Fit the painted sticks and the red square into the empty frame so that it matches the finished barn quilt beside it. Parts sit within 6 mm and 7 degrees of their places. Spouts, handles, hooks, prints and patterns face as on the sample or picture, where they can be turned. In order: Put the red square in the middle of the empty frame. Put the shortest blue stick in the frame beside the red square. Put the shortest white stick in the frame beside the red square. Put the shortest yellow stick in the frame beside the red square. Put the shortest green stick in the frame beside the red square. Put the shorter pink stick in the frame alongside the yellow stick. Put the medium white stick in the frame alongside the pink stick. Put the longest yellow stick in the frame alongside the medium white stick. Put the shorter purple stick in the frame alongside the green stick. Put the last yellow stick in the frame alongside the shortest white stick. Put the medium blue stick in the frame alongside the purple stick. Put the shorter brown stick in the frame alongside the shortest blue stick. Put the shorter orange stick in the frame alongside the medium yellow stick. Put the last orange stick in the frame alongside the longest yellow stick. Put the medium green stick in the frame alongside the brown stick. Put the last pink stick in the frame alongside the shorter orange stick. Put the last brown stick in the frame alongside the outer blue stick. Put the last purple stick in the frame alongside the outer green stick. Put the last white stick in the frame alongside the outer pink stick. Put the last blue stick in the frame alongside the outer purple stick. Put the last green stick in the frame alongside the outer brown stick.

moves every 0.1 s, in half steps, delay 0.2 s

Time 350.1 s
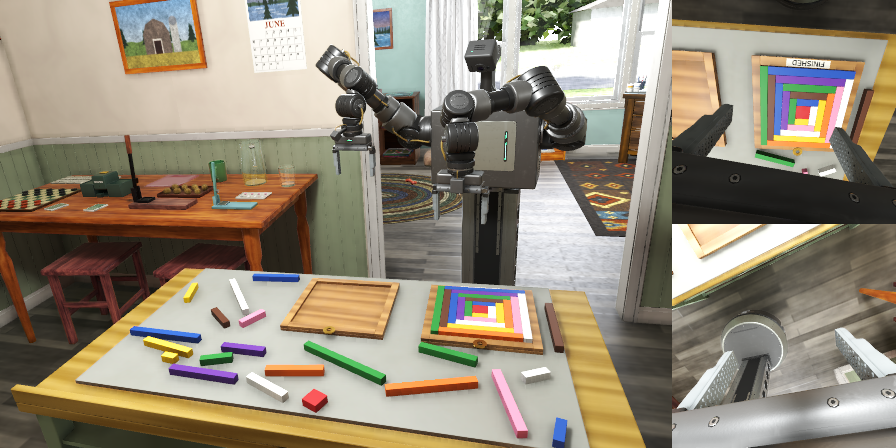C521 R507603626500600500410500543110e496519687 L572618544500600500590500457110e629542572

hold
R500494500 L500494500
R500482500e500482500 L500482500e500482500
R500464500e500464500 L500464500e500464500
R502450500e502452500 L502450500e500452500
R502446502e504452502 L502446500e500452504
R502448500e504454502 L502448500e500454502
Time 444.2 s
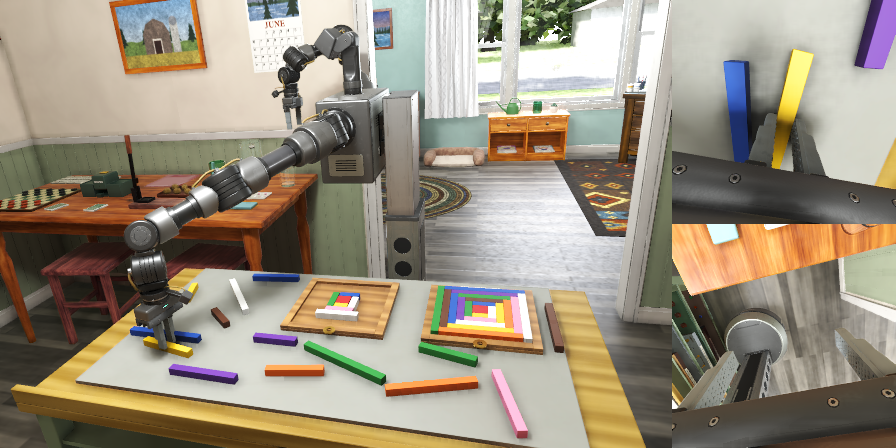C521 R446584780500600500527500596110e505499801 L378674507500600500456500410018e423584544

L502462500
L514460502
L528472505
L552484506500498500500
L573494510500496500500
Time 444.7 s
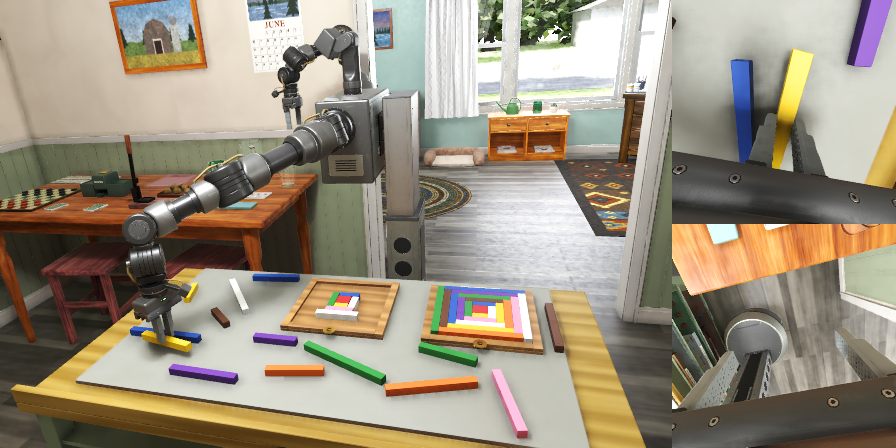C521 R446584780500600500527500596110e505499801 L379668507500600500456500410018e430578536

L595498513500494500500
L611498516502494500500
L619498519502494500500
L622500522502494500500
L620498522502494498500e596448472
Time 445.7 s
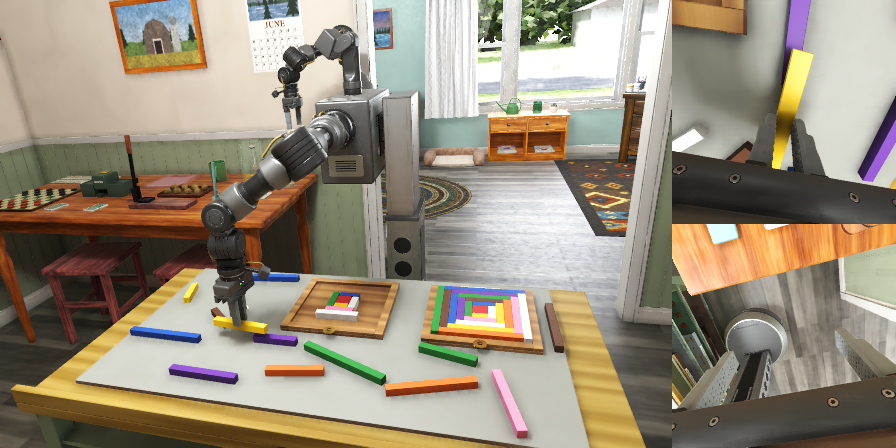C521 R446584780500600500527500596110e505500801 L431665515499600499464499407018e482555516

L619500517500494500500e584466507
L617500517500494500500e583468511
L619500517500494500500e585470516
L617500517502494500500e584472520
L605498518502494500500e576476521
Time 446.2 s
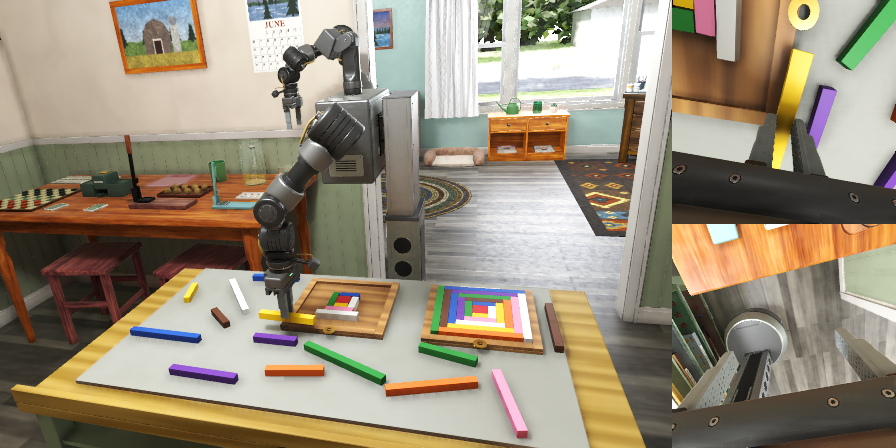C521 R446584780500600500527500596110e505500801 L461665520500600499469499405018e503546518

L587500514e562482519
L561506509500498500500e545494515
L540510504500498498500e527502507
L520508502e512504503
Le502500500
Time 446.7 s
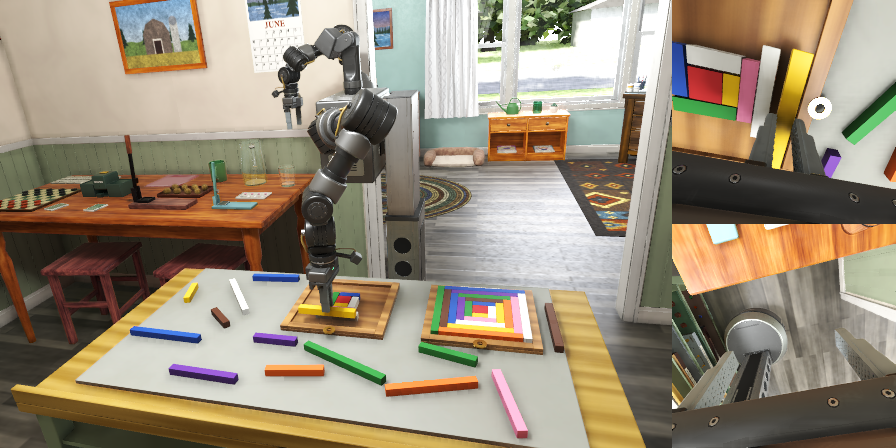C521 R446584780500600500527500596110e505500801 L483665523499600500473500404018e517543522

hold
L500498500
hold
L502506500
L506516501
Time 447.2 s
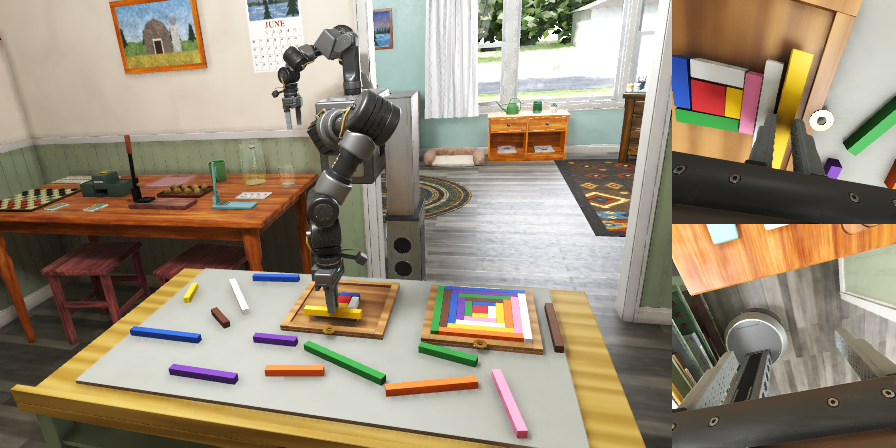C521 R446584780500600500527500596110e505500801 L485666524500600500473500404018e518543523

L506522501
L504520502
L502514504
L502508504
L500504502500500500510
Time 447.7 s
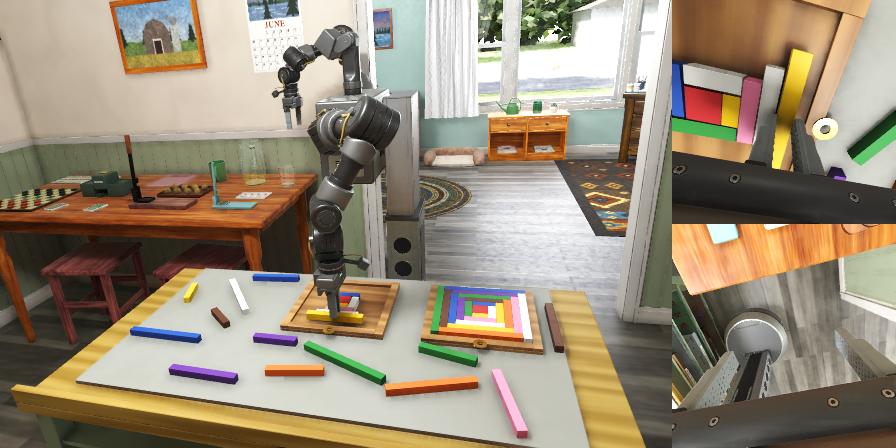C521 R446584780500600500527500596110e505500801 L486670524500600500473500404018e517547522

hold
hold
hold
L498492500
L494478497
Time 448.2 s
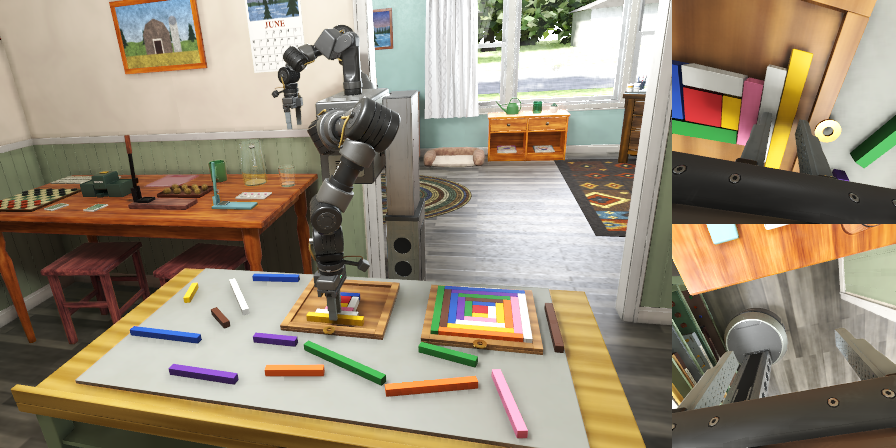C521 R446584780500600500527500596110e505500801 L486671524500600500473500404028e517547521

L481474492
L462484484
L437496473
L414502462
L402502457
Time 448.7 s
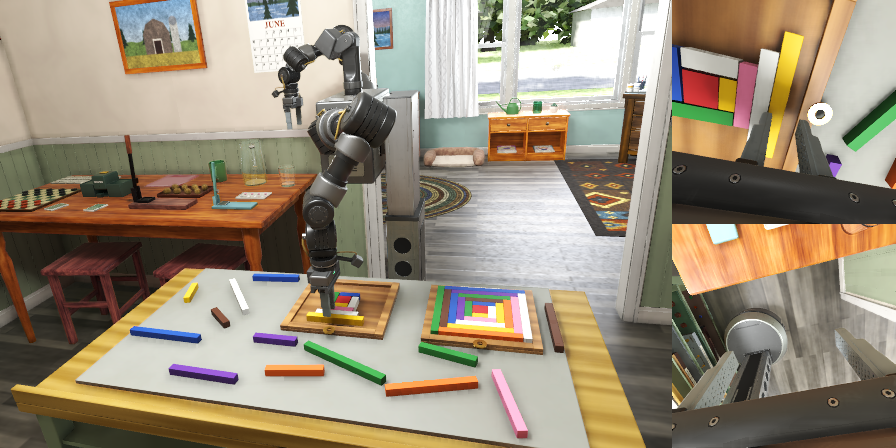C521 R446584780500600500527500596110e505500801 L478667521500600500473500404028e512545520

L398500456
L406498459e439528487
L417498465
L435502473498500502500
L456510481
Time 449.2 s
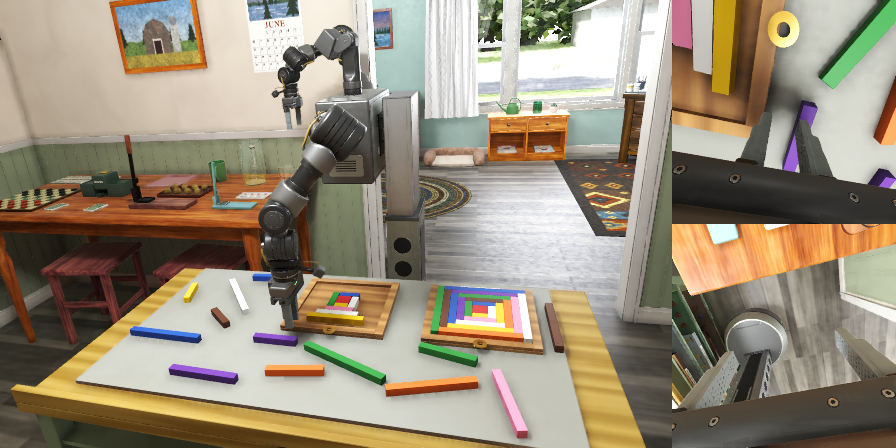C521 R446584780500600500526500596110e505500801 L454667510500600501473501404028e495551517

L473512489
hold
hold
hold
hold
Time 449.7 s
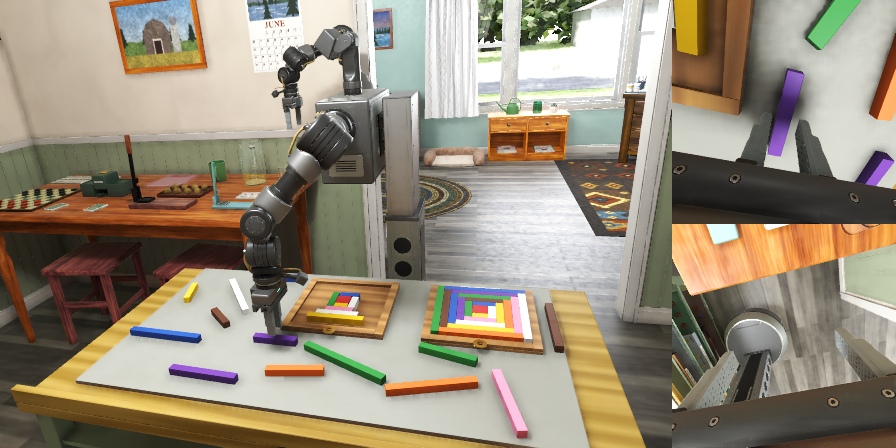C521 R446584780500600500527500596110e505500801 L448669508500600500473500404028e490553516

L498518500
L498534500
L498530500
L500514498
hold
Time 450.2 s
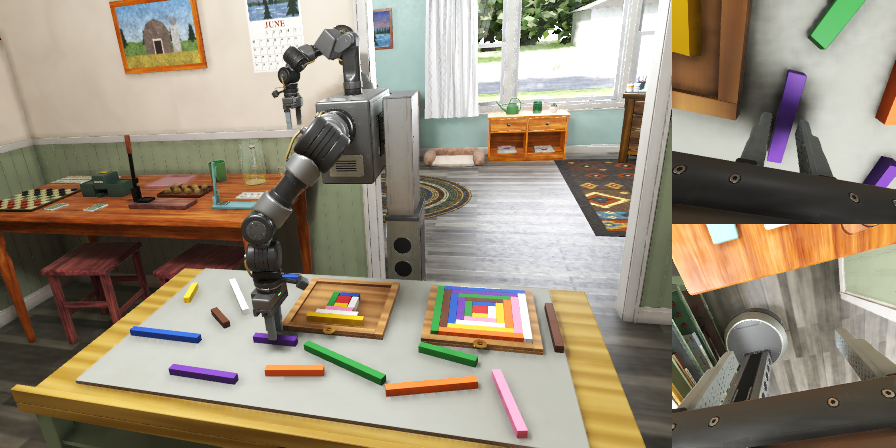C521 R446584780500600500527500596110e505500801 L448673508500600500473500404028e487556516

hold
hold
L500500500500500500483
hold
hold
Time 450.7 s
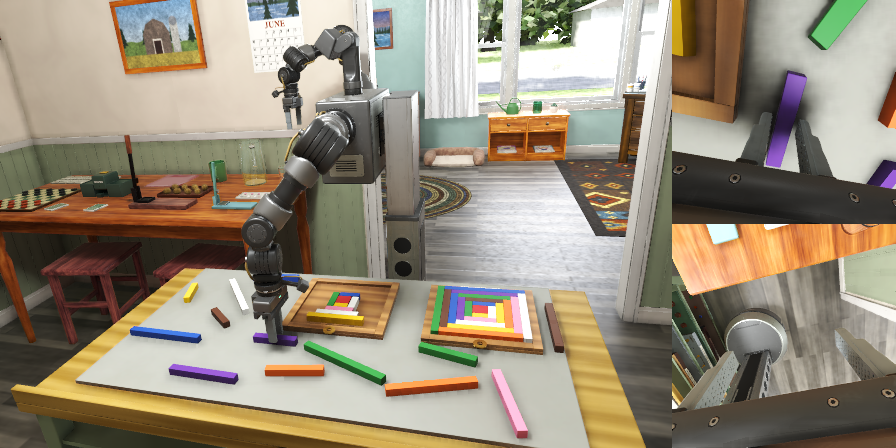C521 R446584780500600500527500596110e505500801 L448674508500600500473500404028e487556516

hold
L500498500
L500494500
L500492500500500500490
hold
hold
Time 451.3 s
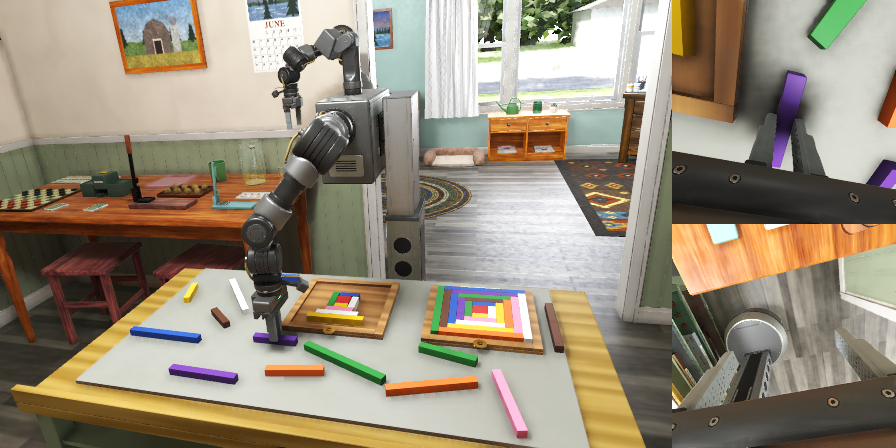C521 R446584780500600500527500596110e505500801 L448673507500600500473500404018e487555516

hold
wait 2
R500496500e500494500 L500494502e500498500
R500482500e500480500 L500480502e500484500
R500464500e500466500 L500464500e500466500
R500454500e500456500 L500456498e500458500
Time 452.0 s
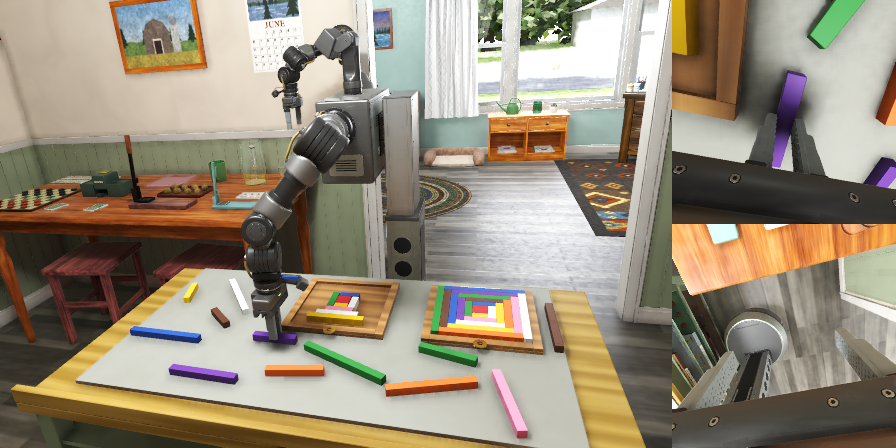C521 R446583780500600500527500596110e505498801 L448671508500600500473500404018e487554516

R502458500e500456502 L502458500e498458500
R500470502e500468502 L500470500e498468500
L500486500
R500500500
hold
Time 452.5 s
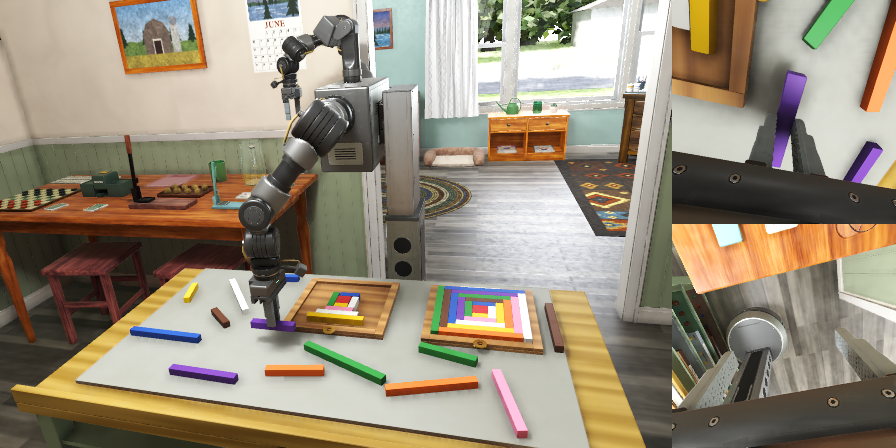C521 R446574780500600500527500596110e504490801 L448663508500600500473500404018e487546516

hold
hold
L505498507500506500500
L509500513500512500500
L514500520500520500500
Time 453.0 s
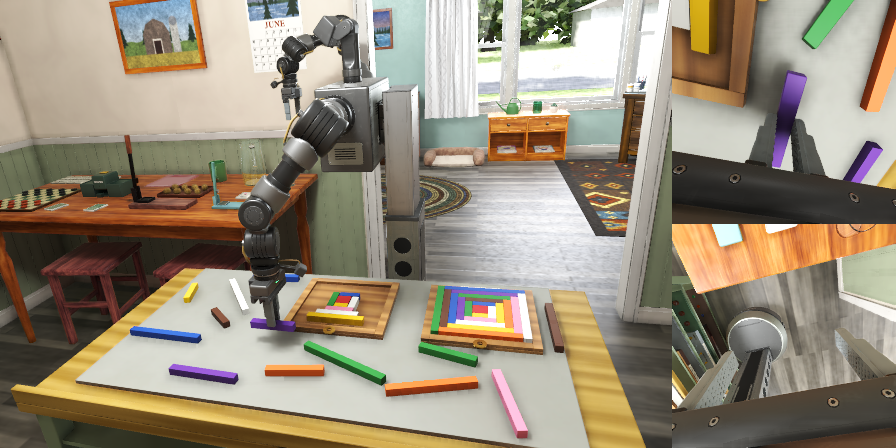C521 R446574780500600500527500596110e505490801 L448663508500600500472500404018e487545516

L519502524500528500500
L525502531500534500500
L528502535500538500500
L528502537500540500500
L528502537502540500500
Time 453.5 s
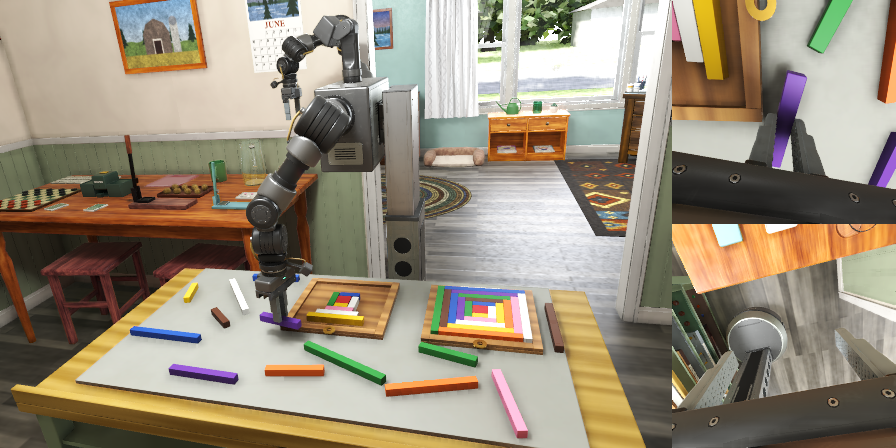C521 R446574780500600500527500596110e505490801 L453663514500600499449499414018e490543516

L528502537502540500500
L528502535500538500500
L528502537500540500500e510496501
L528502537500540500500e508498501
L528502537500540500500e508498501
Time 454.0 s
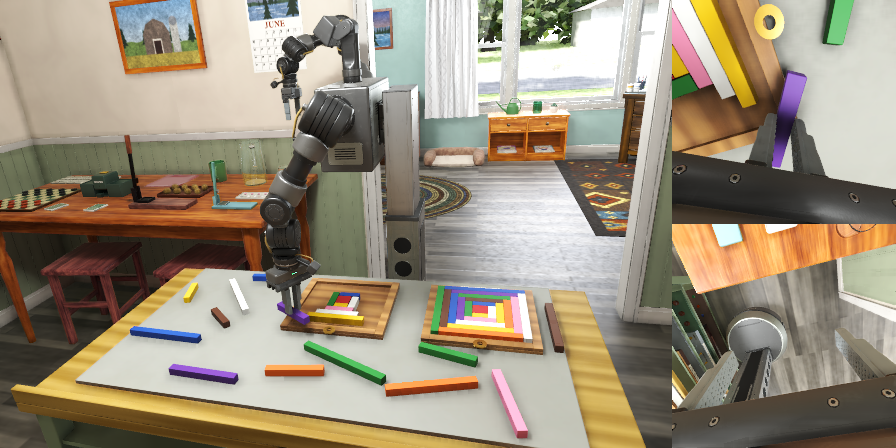C521 R446574780500600500527500596110e505490801 L460664524500600500422500437018e492541516

L530502538500540498500
L528500535500538500500
L528498535500538500500
L528498537500540500500
L528500537500540500500
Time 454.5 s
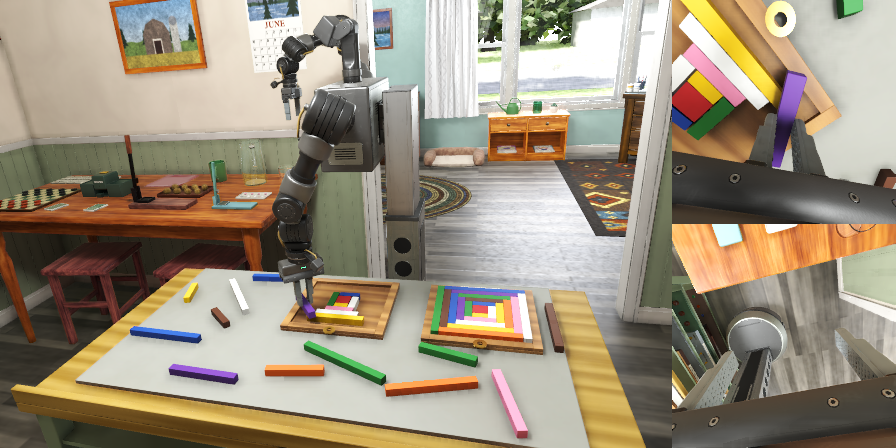C521 R446574780500600500527500596110e505490801 L467664533500600500405500468018e493540517

L526500537500538500500
L528500535500540500500e508502499
L528500535500540500500e510506499
L528500535500538500500
L524500533500534500500
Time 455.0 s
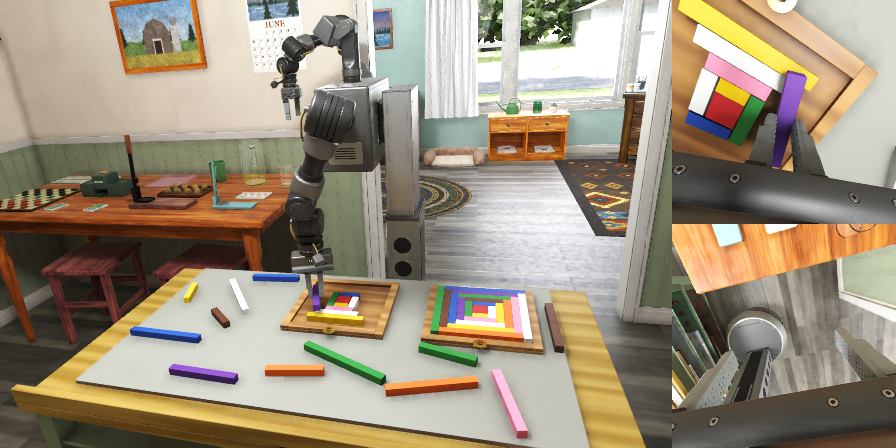C521 R446574780500600500526500596110e504489801 L474664543500600500400500503018e494540517

L521500529500530500500
L514506520502522498500
L509510513502514498500
L506508505500506500500
hold
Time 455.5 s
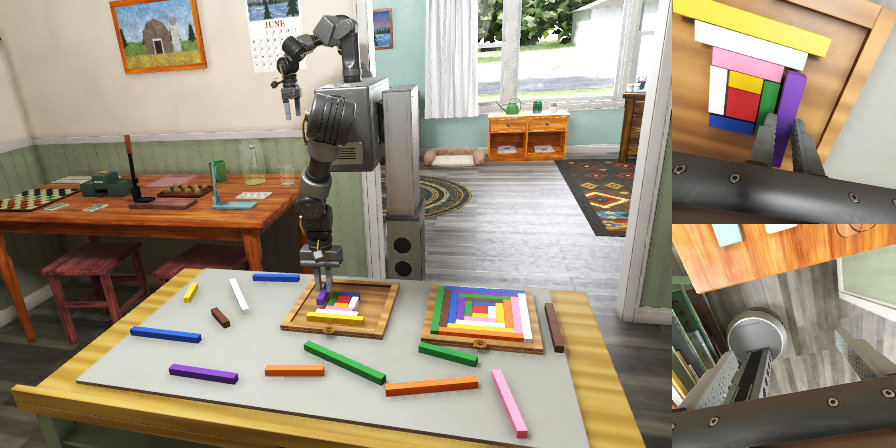C521 R446574780500600500527500596110e505490801 L479665549500600500403500526018e493542516

hold
hold
L498512500
L496522498
L496524496
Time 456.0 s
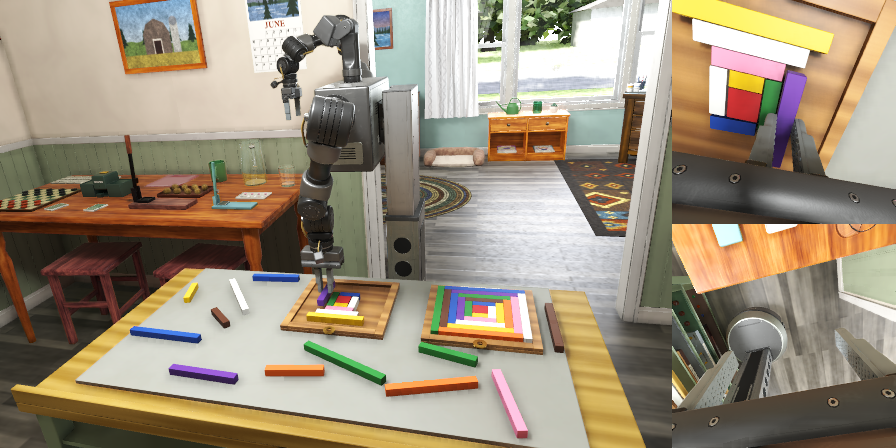C521 R446574780500600500527500596110e505490801 L479666549500600500404500526018e493543516

L500516496e482508498
L504510496e480504500
L504506498500500500510e480500500
hold
hold
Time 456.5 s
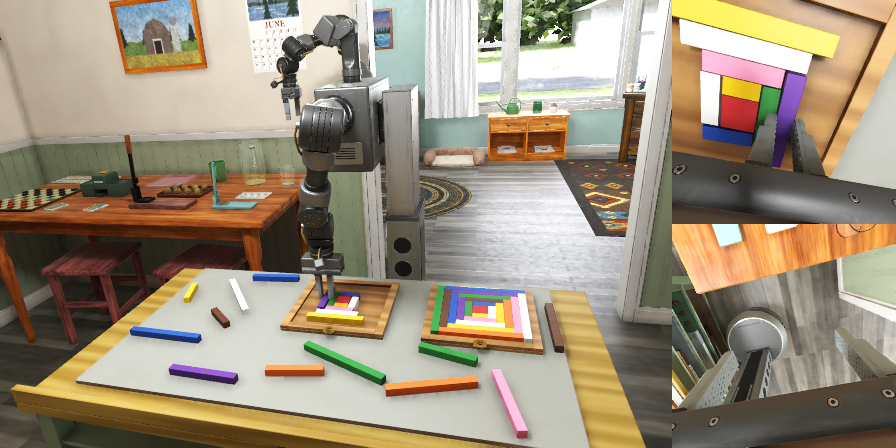C521 R446574780500600500527500596110e505490801 L479671548500600500404500526018e487546516

hold
L498496500
L496484502
L488474503
L469480509500498500500
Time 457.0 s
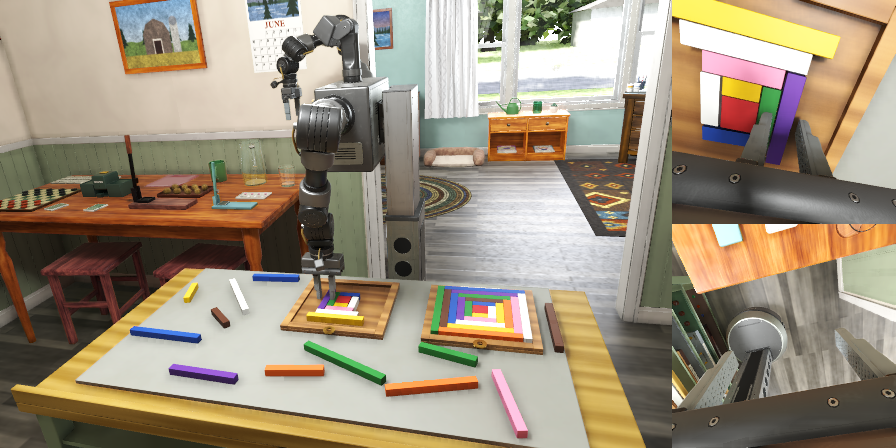C521 R446574780500600500527500596110e505490801 L479670548500600500404500526028e488545516

L446492518500496500500
L419500525500494500500
L400500529500492500500
L390500530500492500500
L390500532500492500500
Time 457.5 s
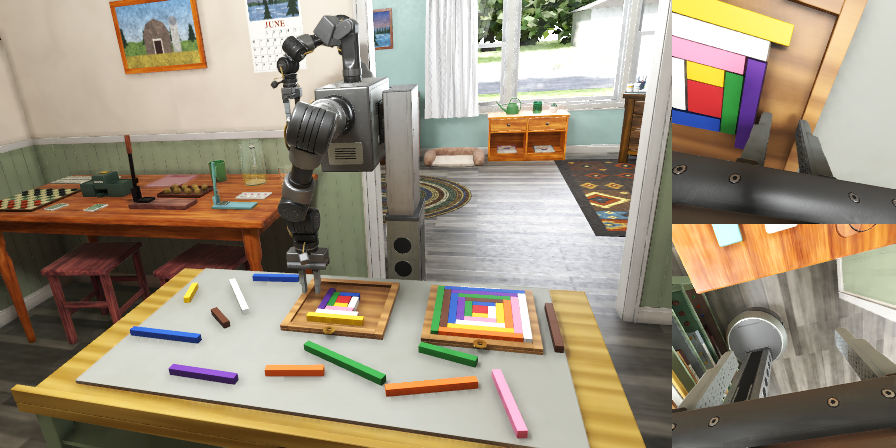C521 R446574780500600500527500596110e505490801 L463667553500600500403500522028e479547516

L392506532500492500500
L392512532500492500500
L390512532500492500500
L392506532500492500500
L392500532498492500500
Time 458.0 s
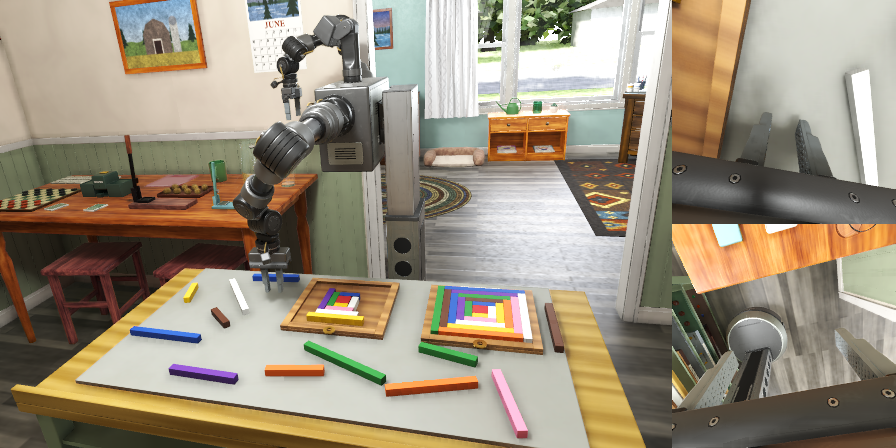C521 R446574780500600500527500596110e505490801 L435669561500600501401500515028e460559520

L392498532498490500500e422530535
L392498534500492500500
L392500532500492502500
L392500532500492502500
L392500530500492500500
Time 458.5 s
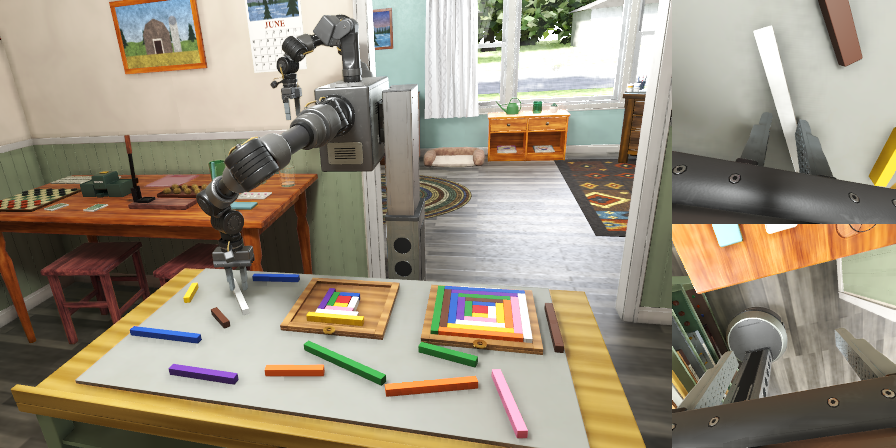C521 R446574780500600500527500596110e504489801 L408669569500600500400500508028e441567529

L392498532500492500500
L392498532498492500500e427510562
L404498528498492502500
L419498523
L444498516500496500500
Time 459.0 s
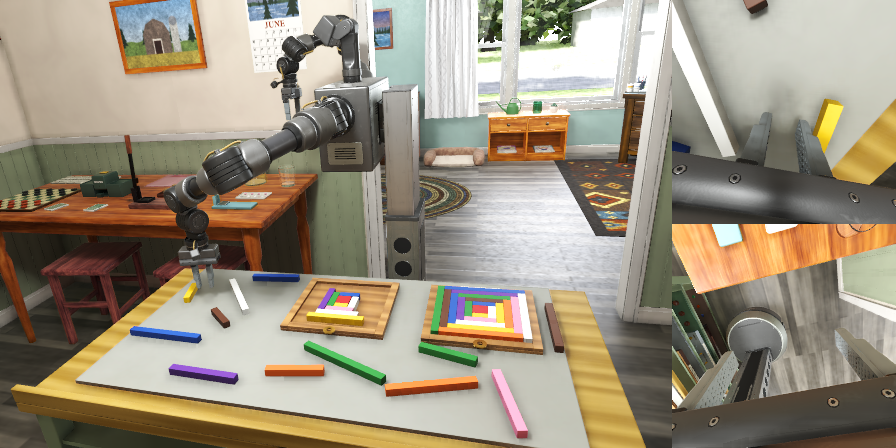C521 R446574780500600500527500596110e505490801 L381668576500600500400500501028e423571543

L462500512
L481500504500498502500
hold
hold
hold
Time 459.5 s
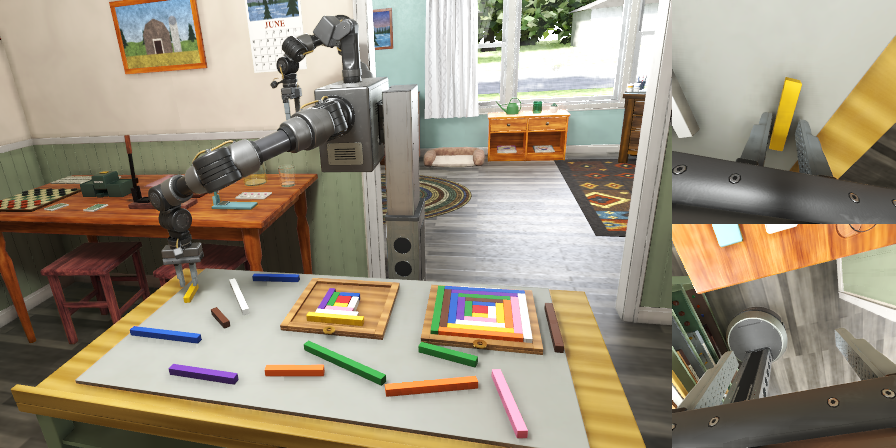C521 R446574780500600500527500596110e505490801 L372668579500600500400500498028e418572549

hold
L500520502
L498536504
L500532504
L498514500
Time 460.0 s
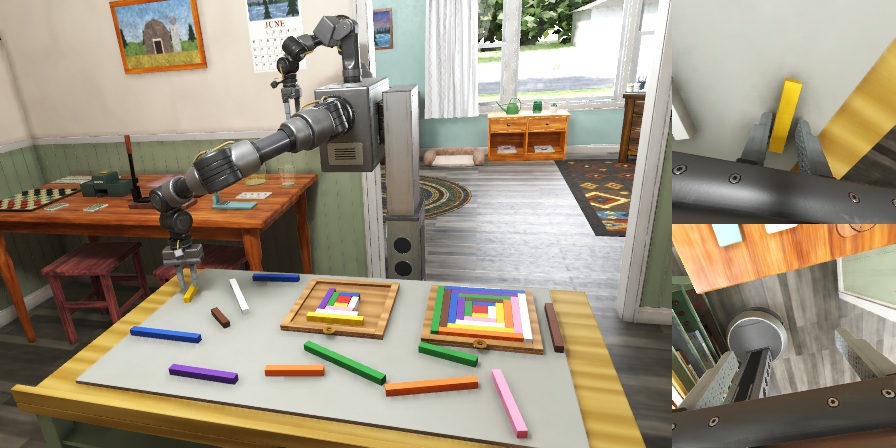C521 R446574780500600500527500596110e505490801 L372672579499600500400499499028e417574550

hold
hold
hold
L500500500500500498483
hold
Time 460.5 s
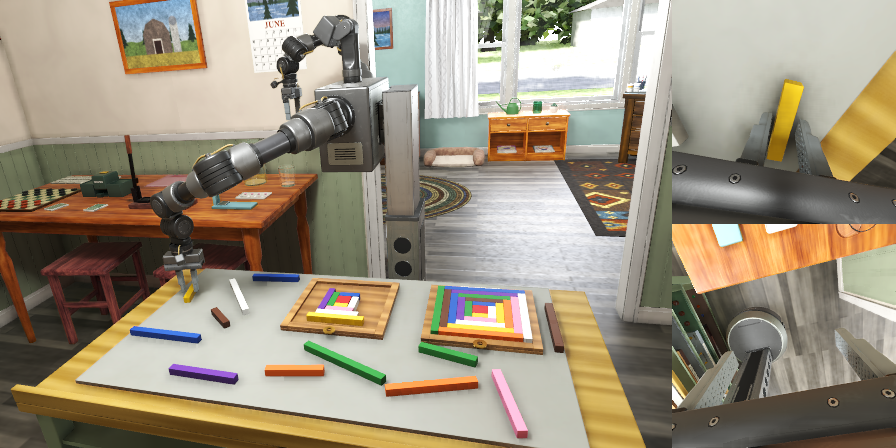C521 R446574780500600500527500596110e505490801 L371674579499600500400499499028e417575551

L500500502500500500500
hold
hold
hold
L500488500
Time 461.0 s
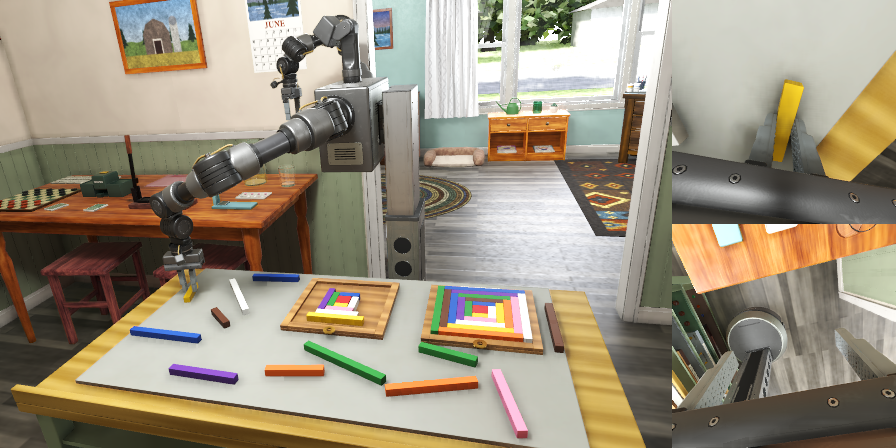C521 R446574780500600500527500596110e505490801 L371674580500600500400500498018e417575551

L500470500
L506460499
L517464494500502500500
L534478488500504500500
L554490482500506500500
L575498476500508500500
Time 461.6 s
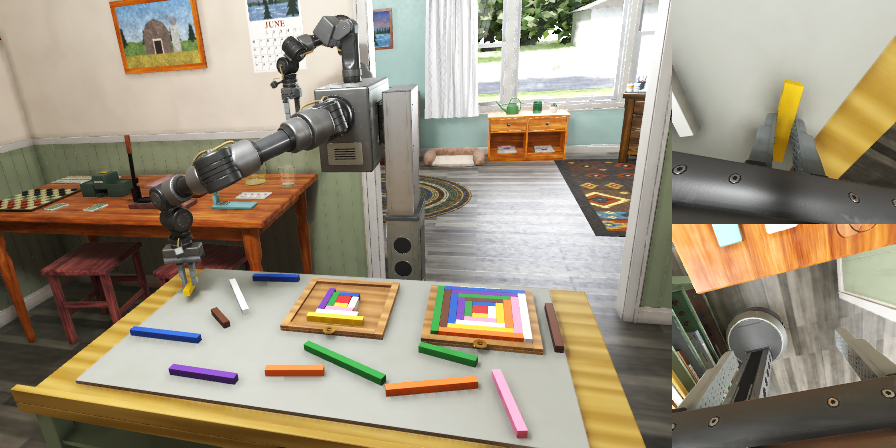C521 R446574780500600500527500596110e505490801 L374667579499600500400499499018e420572547

L592500472500508498500
L600500469500510498500
L604500467500510498500
L602500467500510500500
L604500467500510500500
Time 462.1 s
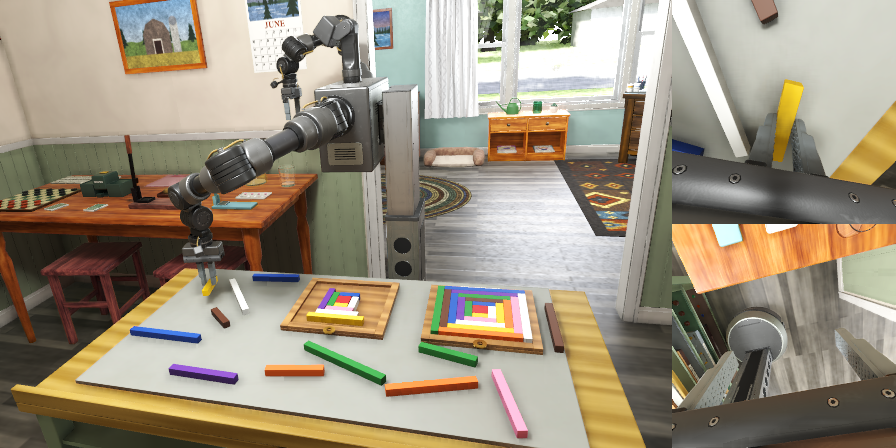C521 R446574780500600500526500596110e505490801 L395666572500600500400500507018e434569533

L604500467502510500500
L604500467502510498500
L602500467500510498500
L602500467500510500500
L602498469500510500500
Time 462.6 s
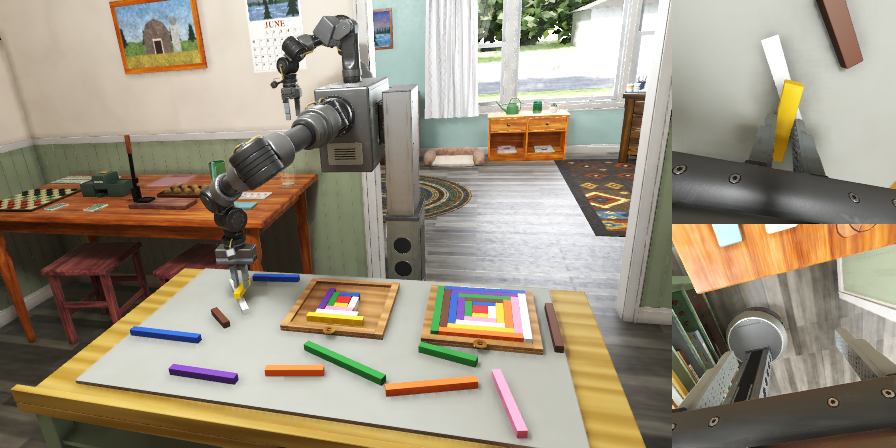C521 R446574780500600500527500596110e505490801 L421666564500600500401500515018e453563522

L602492469500510500500
L598490469500510500500e577458478
L584490473500508500500e572466484
L565492479500506500500e557472490
L544494487500504498500
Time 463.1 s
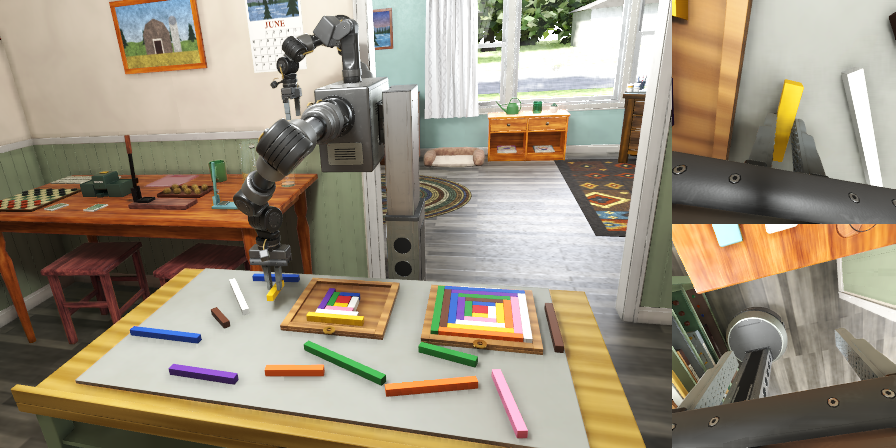C521 R446574780500600500527500596110e505490801 L446665556499600500403500524018e472553517

L525496493
L510498497
hold
hold
hold
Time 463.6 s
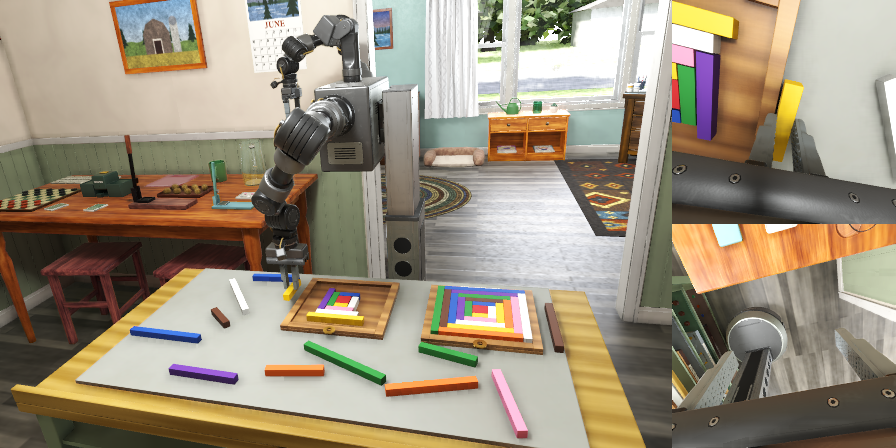C521 R446574780500600500527500596110e504489801 L455664554500600500404500527018e477549516

B497500500
B486500500
B472500501
B457500502
B447500502
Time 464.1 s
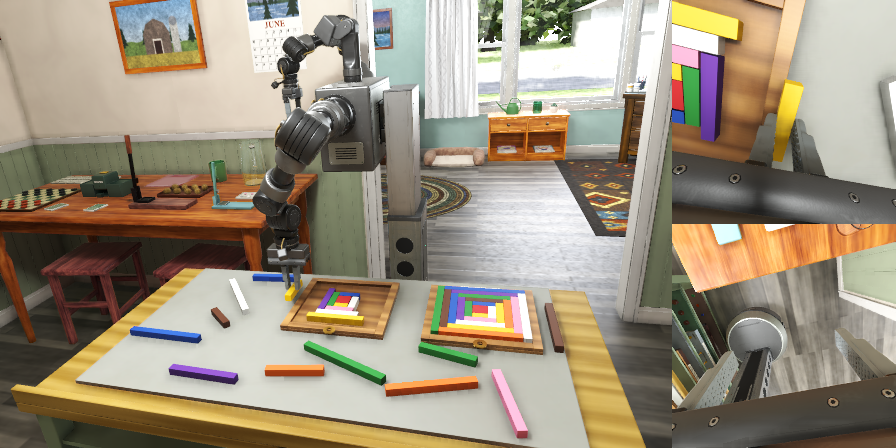C521 R450575779501600500527500596110e510489800 L459664553501600499404501527018e482550515

B440500502
L502500500502502502500 B438500502
B440500503
L498500500500500500500 B446500502
B456500501
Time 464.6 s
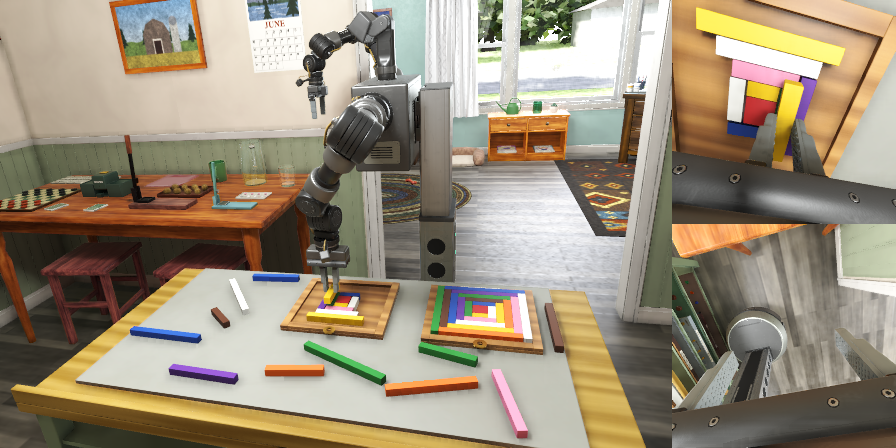C521 R480574770500600500526500597110e538489792 L489664544499600500404499527018e512549506

B469500501
B484500501
hold
hold
hold
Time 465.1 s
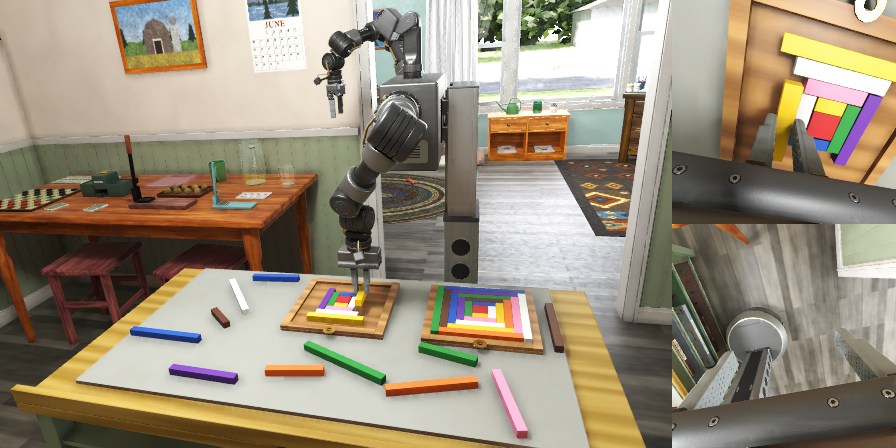C521 R494574766500600500526500597110e551489788 L504664540499600500403499526018e527549502

hold
hold
hold
hold
hold
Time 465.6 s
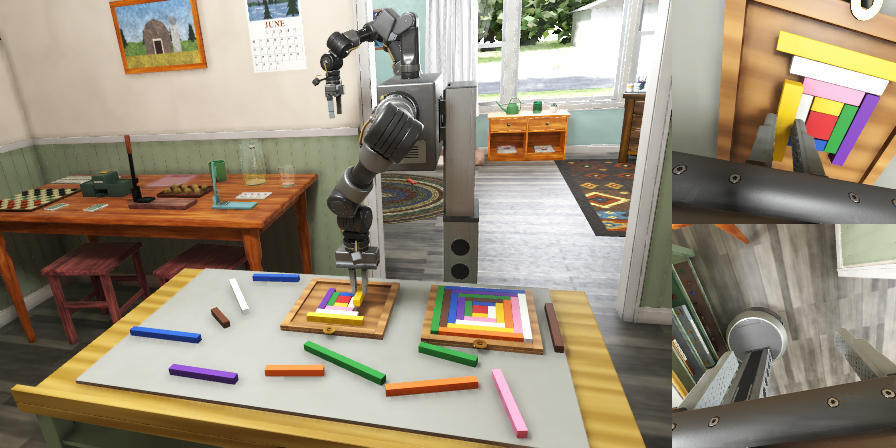C521 R493574766500600500526500597110e551489788 L503664540499600500403499526018e526549503

hold
hold
L502506496
L503514494500502500500
hold
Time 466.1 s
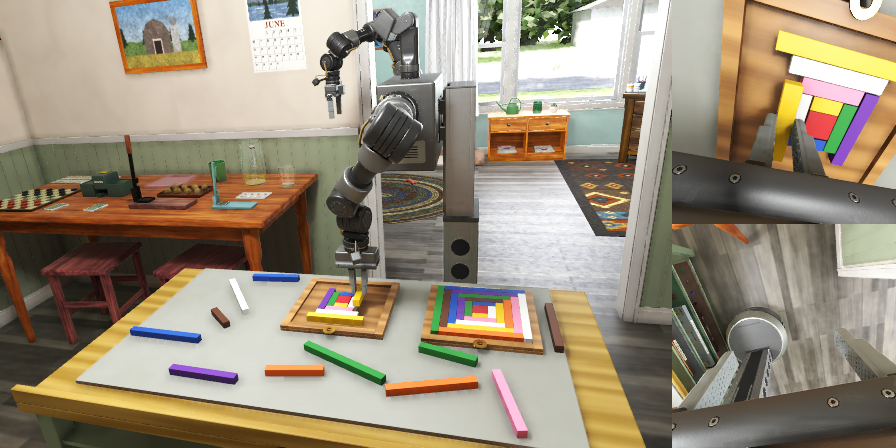C521 R493574766500600500526500597110e551489788 L503664540500600500403500526018e526549503

hold
hold
hold
L500512500
L500524500
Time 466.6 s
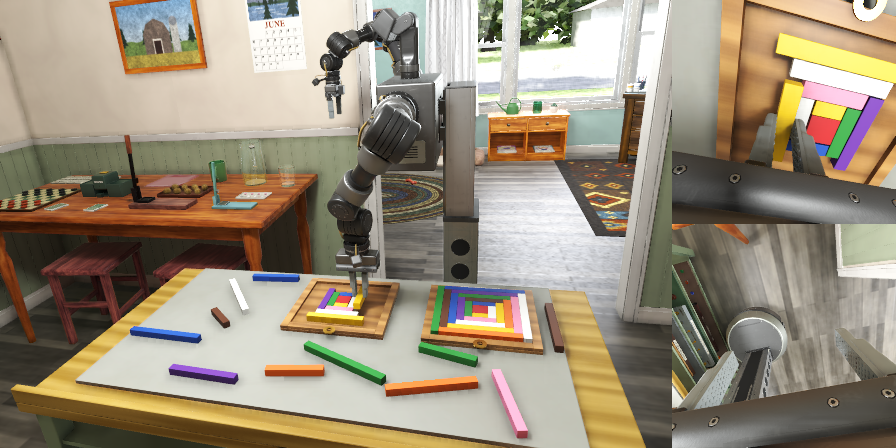C521 R493574766500600500526500597110e551489788 L503666539500600500404500527018e525550503

L496524500
L494516499
L494508499
L496506500500500500510
hold
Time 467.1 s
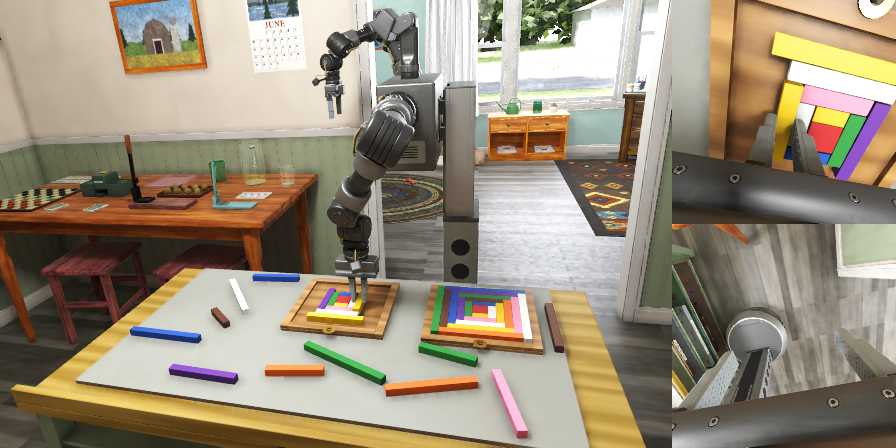C521 R493574766500600500526500597110e551489788 L502670539500600500404500527018e522552503

hold
hold
L500498500
L500484502
L495474506500504500500
L482478516500512500500
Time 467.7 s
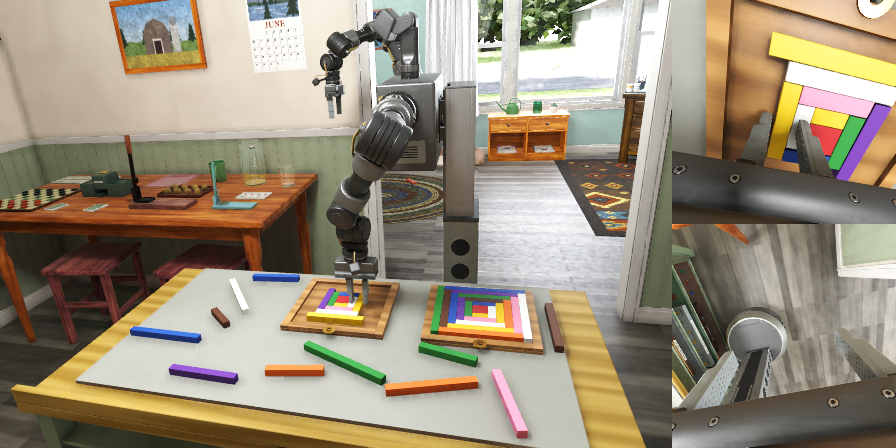C521 R493574766500600500526500597110e551489788 L502670539500600500404500527028e522552503

L469492527500520500500
L453500539500530500500
L443500546500536500500
L440500550500538500500
L440500552500538500500
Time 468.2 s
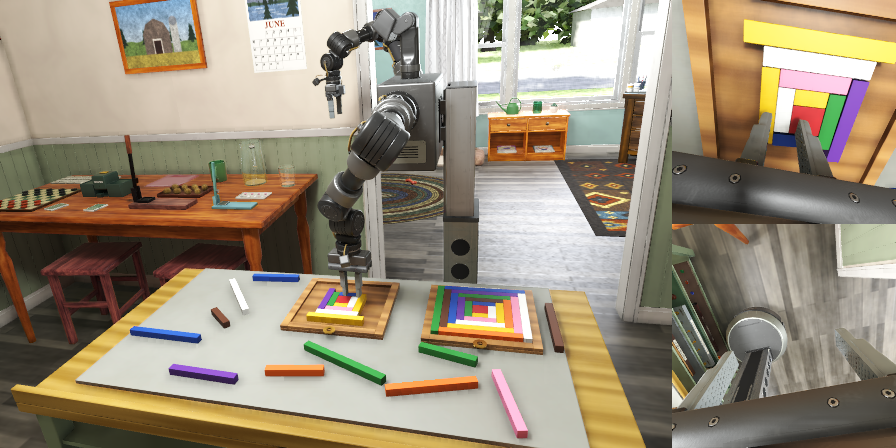C521 R493574766500600500526500597110e551489788 L495667545500600500410500543028e515556504

L440500552500540500500
L440500552500540500500
L440500550498540500500
L440500550500540500500
L440500552500540500500e431522539
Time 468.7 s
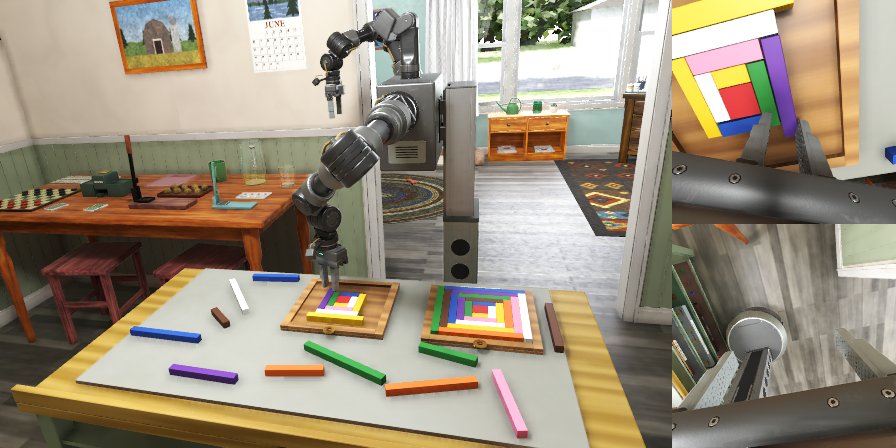C521 R493574766500600500526500597110e551489788 L479667558500600500429500571028e497565511

L442500550500538500500e433518543
L440498552500538500500e435516545
L440500552500538500500e439514545
L442500550500540500500
L442502550500540500500
